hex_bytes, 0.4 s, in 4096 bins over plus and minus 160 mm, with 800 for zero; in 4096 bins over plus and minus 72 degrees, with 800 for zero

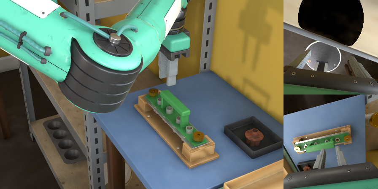R 61 533 894, 0 100 0, -42 0 91, 28. L -253 509 1043, 0 100 0, 62 0 -78, 110. Base. Camera 666, 0 55 84, 100 0 0

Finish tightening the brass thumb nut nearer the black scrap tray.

8235138447FC800252BE0800800800800800800000800800800
